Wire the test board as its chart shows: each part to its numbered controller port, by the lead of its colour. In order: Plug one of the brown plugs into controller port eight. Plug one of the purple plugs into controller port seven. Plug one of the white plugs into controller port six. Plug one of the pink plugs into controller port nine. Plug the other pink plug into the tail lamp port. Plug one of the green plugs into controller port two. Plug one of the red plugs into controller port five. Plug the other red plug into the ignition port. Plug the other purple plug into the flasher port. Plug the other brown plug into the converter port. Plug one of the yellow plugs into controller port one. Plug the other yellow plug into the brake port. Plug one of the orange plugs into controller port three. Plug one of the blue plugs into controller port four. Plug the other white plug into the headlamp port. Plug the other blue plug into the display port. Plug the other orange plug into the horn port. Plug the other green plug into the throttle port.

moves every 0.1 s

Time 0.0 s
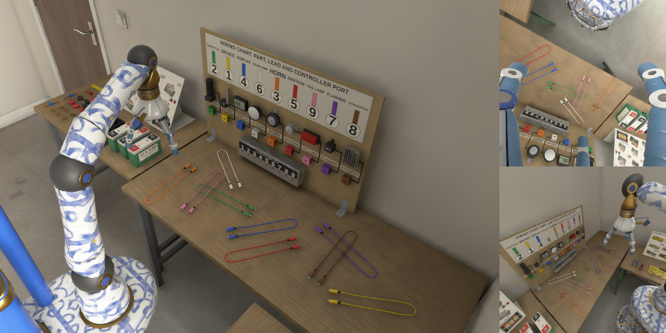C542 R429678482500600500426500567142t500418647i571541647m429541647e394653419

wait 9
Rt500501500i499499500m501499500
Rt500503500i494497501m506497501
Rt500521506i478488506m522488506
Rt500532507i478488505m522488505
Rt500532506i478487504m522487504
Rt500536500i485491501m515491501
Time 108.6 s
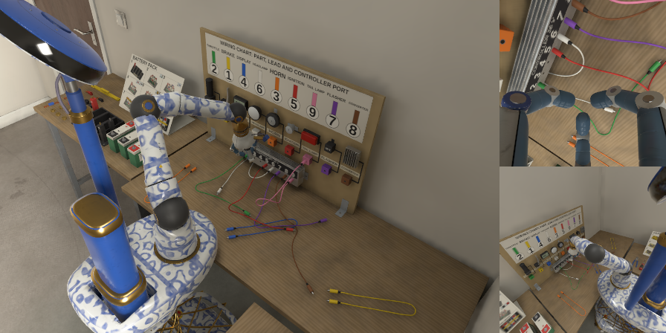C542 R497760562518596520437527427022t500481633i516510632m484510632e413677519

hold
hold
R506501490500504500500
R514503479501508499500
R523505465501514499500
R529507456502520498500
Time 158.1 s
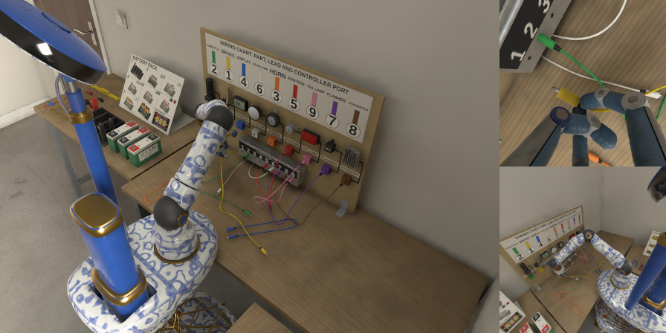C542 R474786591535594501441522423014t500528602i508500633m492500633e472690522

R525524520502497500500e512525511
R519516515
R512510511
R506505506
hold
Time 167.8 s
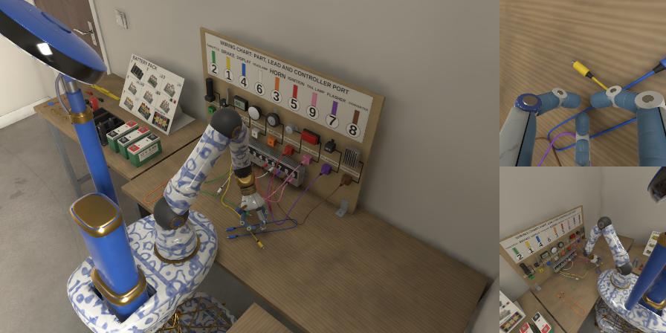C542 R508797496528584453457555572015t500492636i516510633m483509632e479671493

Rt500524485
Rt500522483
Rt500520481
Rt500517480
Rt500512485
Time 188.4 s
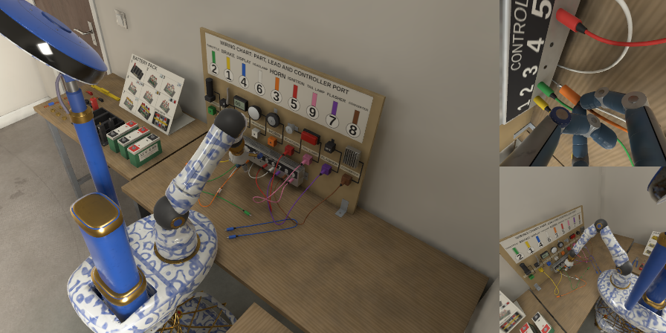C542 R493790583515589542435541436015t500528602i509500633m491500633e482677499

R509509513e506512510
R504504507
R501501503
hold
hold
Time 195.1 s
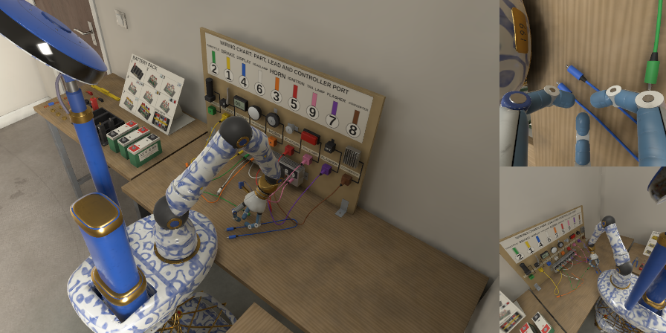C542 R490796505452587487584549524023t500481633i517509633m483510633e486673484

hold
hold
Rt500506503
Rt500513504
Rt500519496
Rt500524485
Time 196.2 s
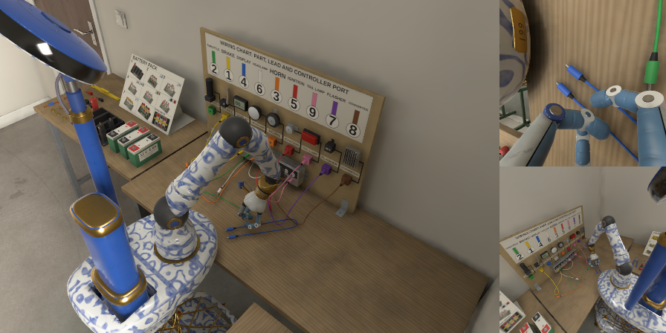C542 R490796505453587486584549524027t500525607i517509633m483510633e486673484

hold
R491505500
R482511500
R478514500500501499500t500500501
R480513499t500500501
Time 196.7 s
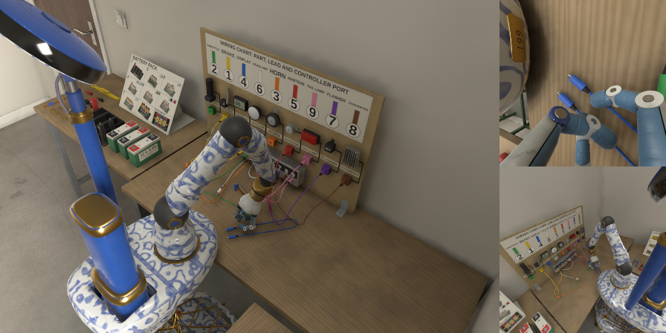C542 R484800505453587487584549523029t500529602i517509633m483510633e486674486

R487512499
R495512500
R500510500
R501506500t500500499
R500503500t500500498
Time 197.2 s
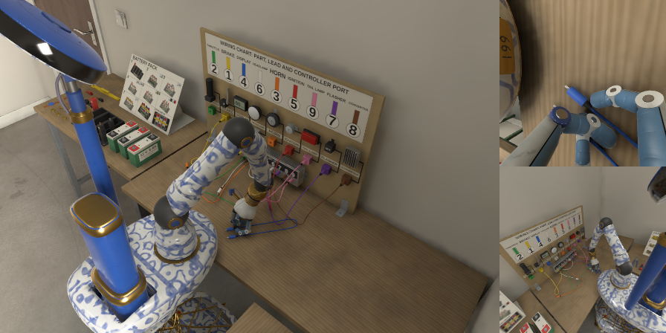C542 R481805505453587487584549523029t500528603i517509633m483510633e488676488

hold
hold
Rt500500501
hold
hold
Rt500500501i491495502m508495502
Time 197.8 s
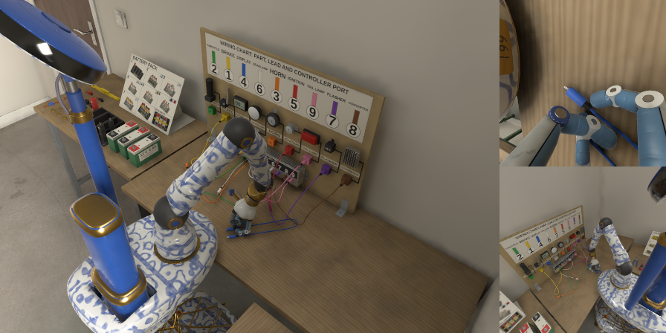C542 R481806505453588487584548523029t500529602i517509633m483510633e488677488

Ri490494499m510494499
Ri489494498m511494498
Rt500500499i488493494m512493494
Rt500500498i487494493m512494493
Ri487495492m514495492
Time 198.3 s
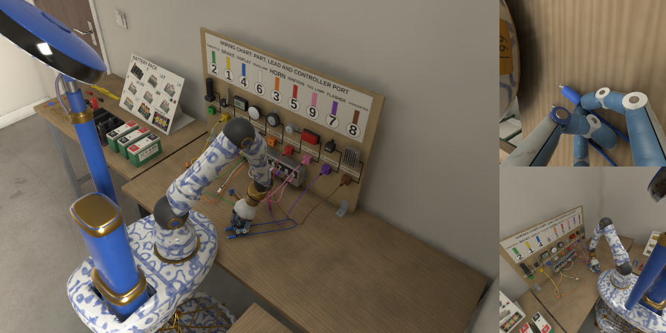C542 R481806505453588487584548523015t500529601i509501634m491501633e488677488

hold
Rt500500501i487499492m514498492
hold
hold
R500488500500497500500
R499475501500494500500
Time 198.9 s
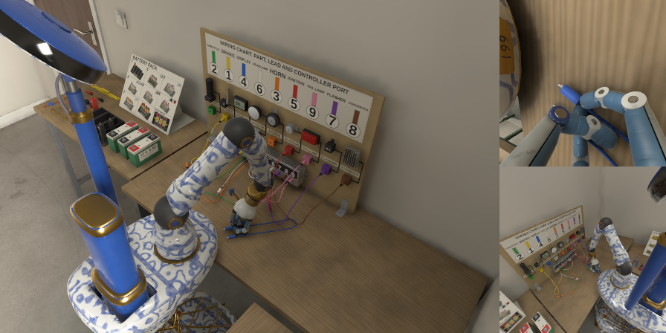C542 R481806505453587487584548523015t500529602i509500634m491501634e487676487

R497460503500488500500
R495450506500482500500
R493445511500475500500
R490446515500471500500
R487452520500467501500
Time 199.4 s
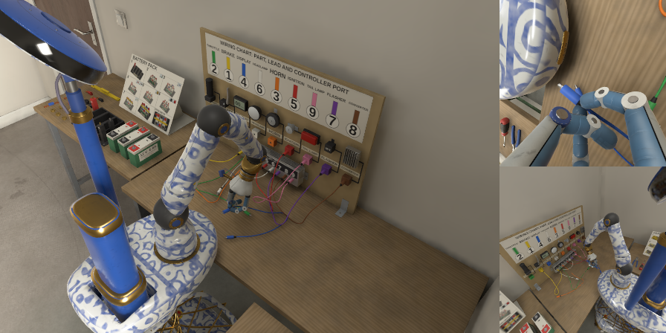C542 R479779509463588472571547553015t500529602i509500634m492501634e469662484

R484457523500464501500
R484465525499462500500
R484470526499462500500e486497506
R487476526500462501500
R490481525500463501500
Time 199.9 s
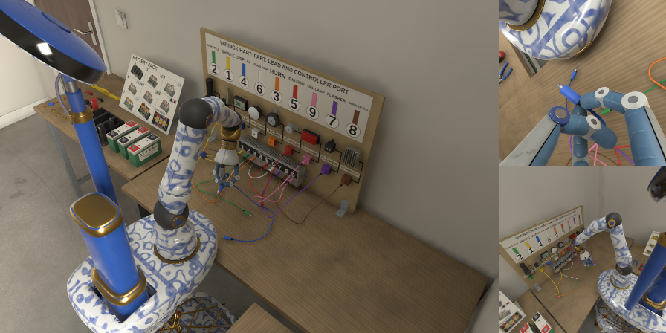C542 R472761521488589455523546586015t500529602i509501634m492501634e458659486

R492485525500463500500
R495488524500463500500
R499491523500463500500
R502494522501463501500
R504497522501462501500
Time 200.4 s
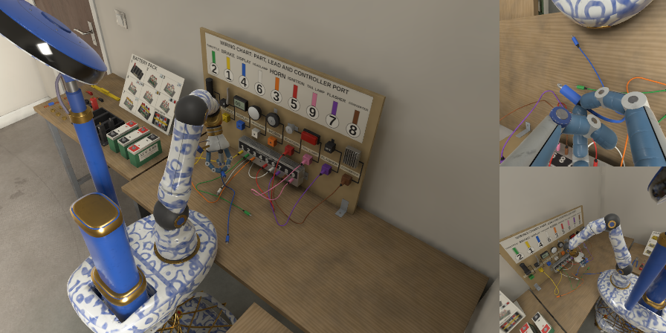C542 R471756534518589458463546581015t500529602i509501634m492501634e454659490

R505499521501463500500
R507501521501463500500
R508503520501463500500
R510505520501463500500
R511506520501463500500
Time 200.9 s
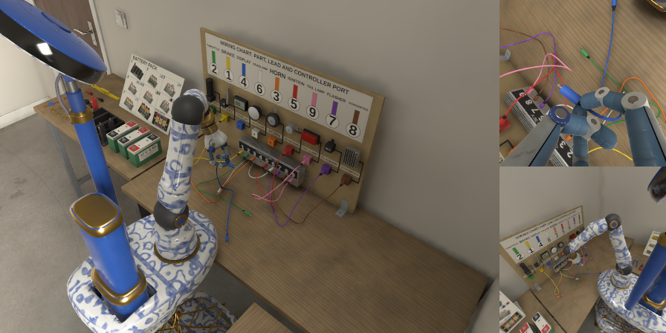C542 R475756544538589477423545546015t500529602i509501634m492501634e452658489

R512508520501463501500
R512509520501463501500e504499491
R512512520501462501500
R512515520501462501500
R513519521501463501500
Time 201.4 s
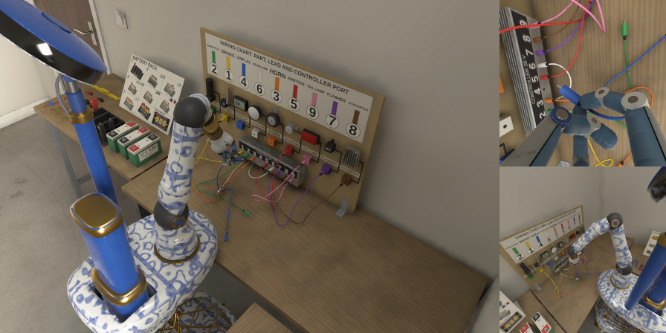C542 R483762557542590508412543480014t500529602i509501634m492501634e455658486

R515524522501464501500
R517534522500467501500
R519542523501471501500
R522545526501479500500
R524542527501486500500
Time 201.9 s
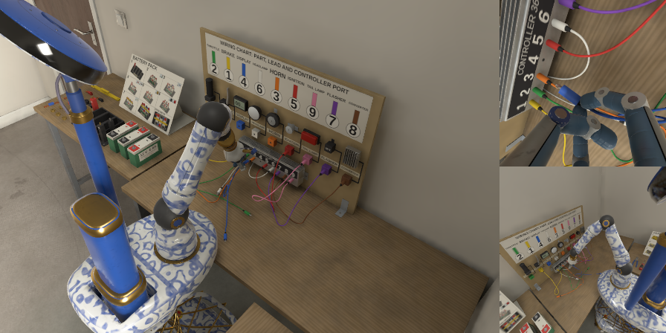C542 R492780570531591528435542437014t500529602i509501634m492501634e472667494

R523534527501491500500
R522525523501496500500e525527517
R516516517501499500500
R511510510
R506505505
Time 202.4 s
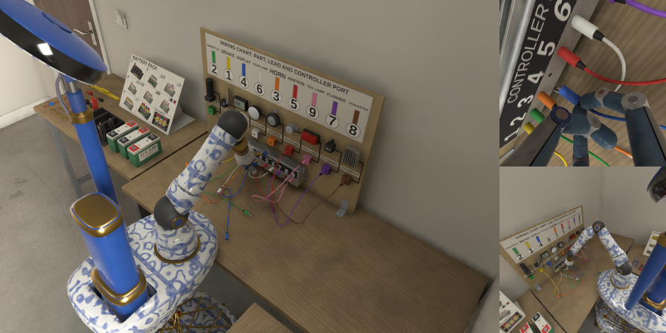C542 R501793581528591531440542431014t500529602i508501634m492501634e483680502

hold
R501500500501500500500
hold
hold
R502499502497500502500
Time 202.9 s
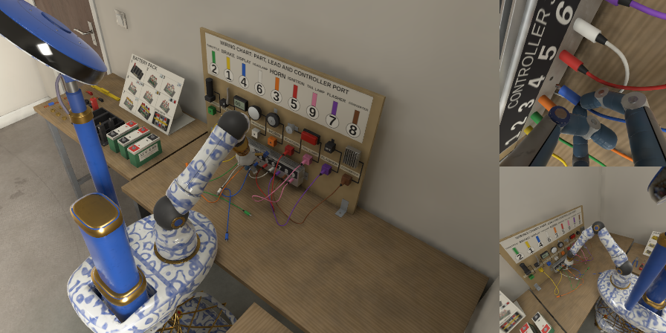C542 R502793581528591532440542432014t500529602i508501634m492501634e483680502

R503499504494499505500
R505500504493499506500
R504500504494498506500
R504500504496499504500
R504500504
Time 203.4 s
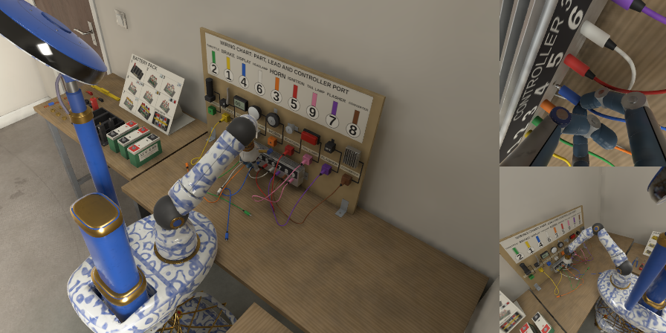C542 R504793583519595523439530427014t500529602i508501634m492501634e490687502

R504499504
R503499504
hold
hold
hold
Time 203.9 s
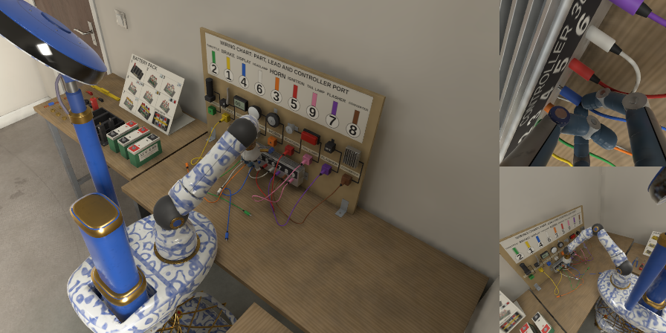C542 R505793584519596522438529427015t500529602i509502634m492502634e491688503

R502499502
R502498503502500499500
R504498506503500498500
R506498507503500498500
R507499509503500498500
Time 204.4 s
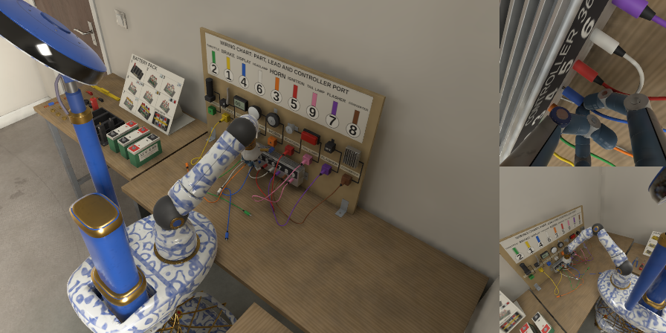C542 R506792585521595525439532428016t500529602i509506635m492505635e490687503

R507499509503500497500
R506499508
R504499505
hold
hold
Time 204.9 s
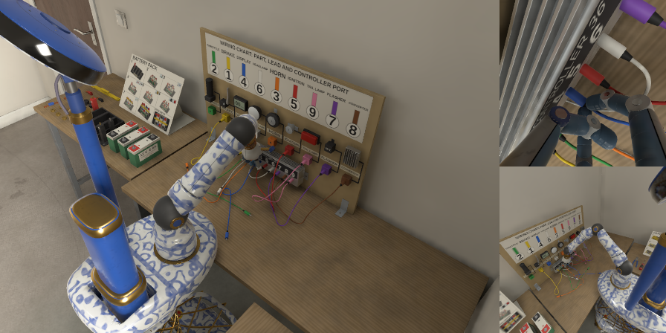C542 R507792586523594527440535428019t500529602i509508635m492508635e489687503

R500497500t500475525i498495497m501496497
R495494494t500459530i504498496m495499496
R488486485t500458525i509501495m490502495
R484475480t500468512i509504496m490504496
R482462480t500482505i504504500m495504500
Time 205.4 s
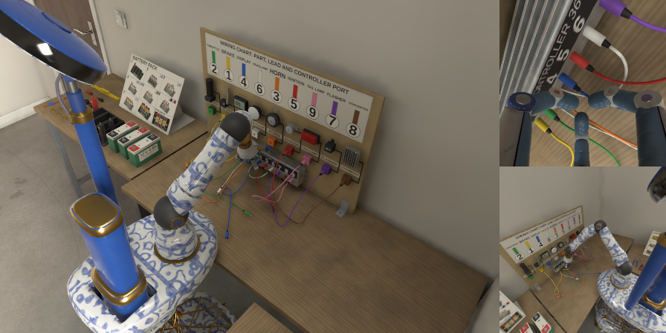C542 R501784580524593528440536429020t500483632i517508630m483508630e485679499

R484451483500503501500t500494501m499502502
R486461487500518501500t500499500
R488479491499535500500t500501500
R488493494499545500500e477495520
R489498494500547500500
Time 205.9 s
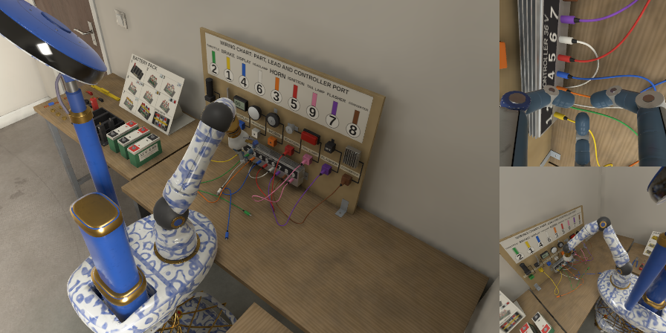C542 R494771574533593514413536467023t500480633i517509632m483509633e472669496

R490502493500547499500
R490503494499547499500
R490503495499546499500
R490504494499546499500
R490504494499546499500
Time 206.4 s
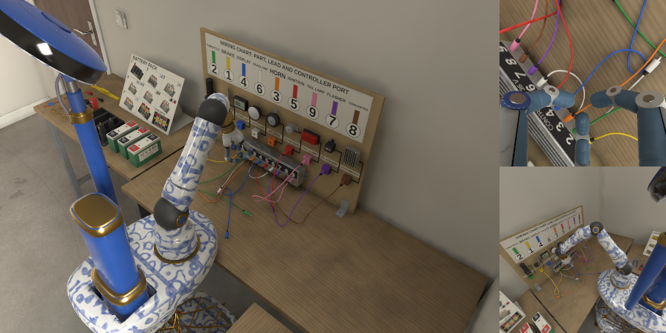C542 R489773570533593483417537543023t500481633i517509632m483509633e467674509

R490505495500546500500
R490505495500546500500
R490505495499546500500e505516515
R489505496499546500500e506514512
R489506496500546500500e506511508
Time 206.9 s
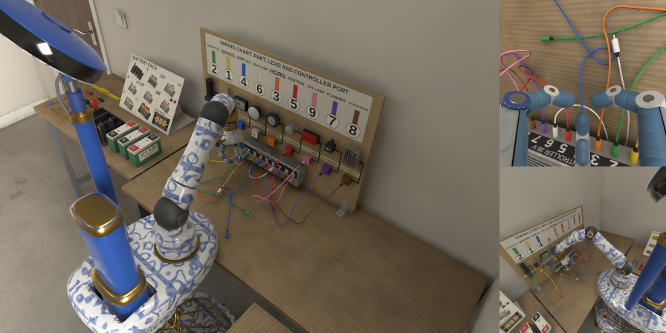C542 R482775567510593464477537590023t500481633i517509632m483509633e468681517

R487507496500545500500e506508504
R487508496499544500500
R487510496499536500500
R486512496500526500500
R489513496501514501500
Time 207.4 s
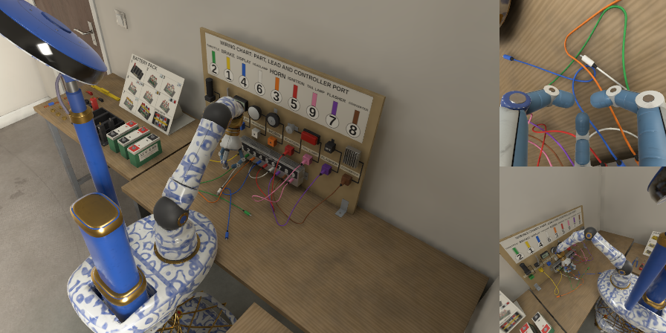C542 R475781565486592464535538585023t500481633i517509632m483509633e470683518

R493513497501505501500
R497509498
hold
R500500500
R500500500500500500500
Rt500507503
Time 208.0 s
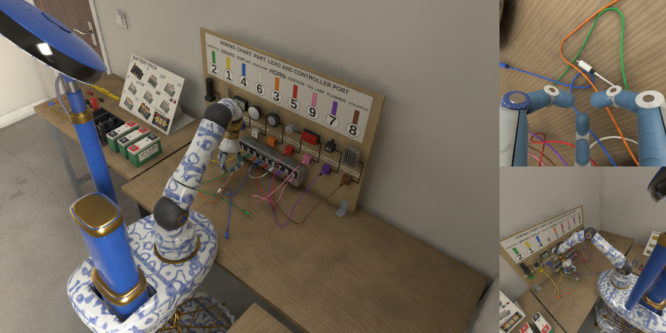C542 R473784565485592465536538585023t500481633i517509632m483509633e470684518

Rt500513504
Rt500519496
Rt500524485
Rt500523483
Rt500521481
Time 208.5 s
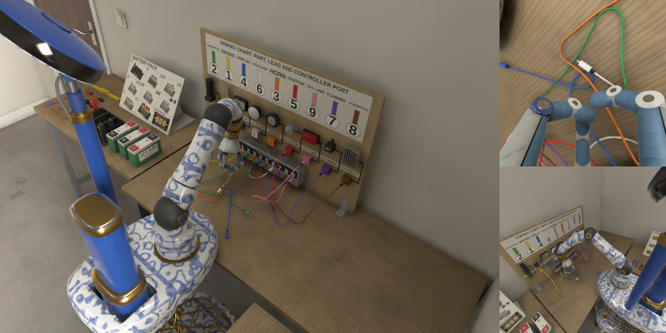C542 R473784565485592465536538585017t500511621i517509632m483509633e470684518

Rt500518481
Rt500514483
hold
hold
R498507498
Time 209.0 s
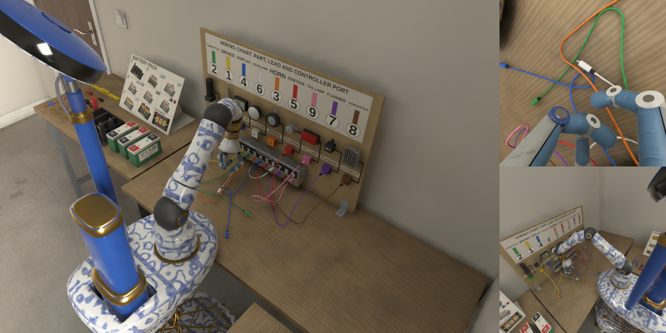C542 R473784565485592465536538585028t500528602i517509632m483509633e470684518

R497515496501500500500
R497521496t500500501
R499522498t500500501
R500518500
R501512500
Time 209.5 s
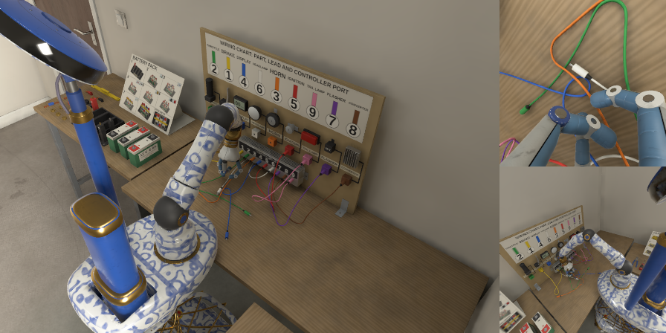C542 R472794564485593465536538585029t500528603i517509632m483509633e472687521

R500506500
Rt500500499
Rt500500498
hold
R499501499
R493506496497500501500t500500501
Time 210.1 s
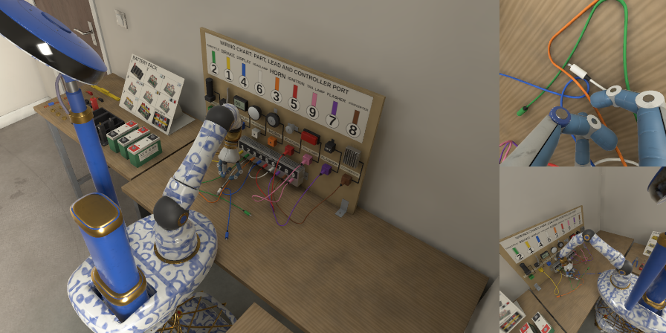C542 R472795564485593465536538585029t500528601i517509632m483509633e472688521

R487513492494500502500
R484516491492500503500
R484516491493500503500t500500501
R489515494495500502500
R496513497
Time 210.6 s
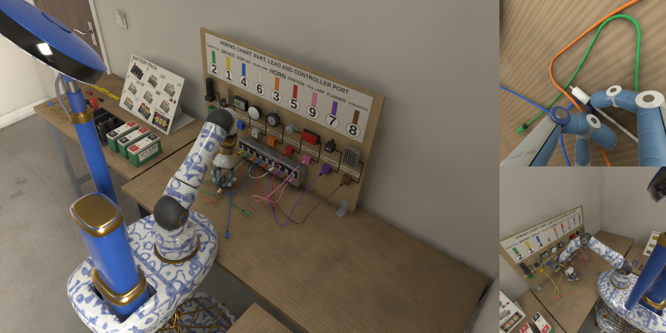C542 R465803560481588455535548580029t500528603i517509632m483509633e471694526

R500510500t500500499
R500506500t500500498
R500503500
hold
R500501500t500500501
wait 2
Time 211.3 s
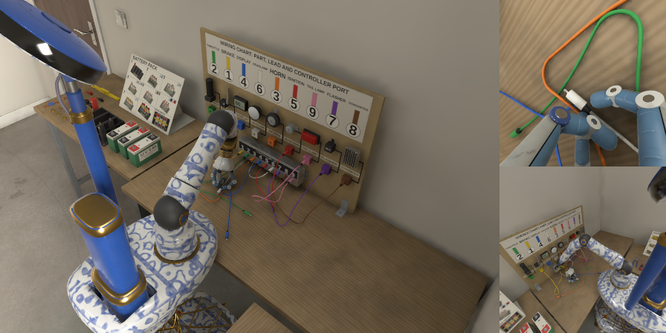C542 R465806560481587455534549580029t500529601i517509632m483509632e472696528

Rt500500501
Ri491495502m509496502
Ri491495501m510495501
Rt500500499i489494498m511495498
Rt500499498i488493494m512493494
Ri487493492m513493492
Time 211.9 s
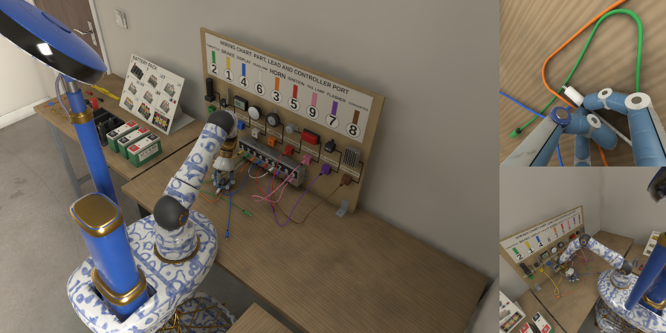C542 R465806560481587455534549580016t500528601i509504634m491504633e472696528

Ri486495490m514495491
Rt500500501i486497491
Ri486499491m514499492
Rt500501502
hold
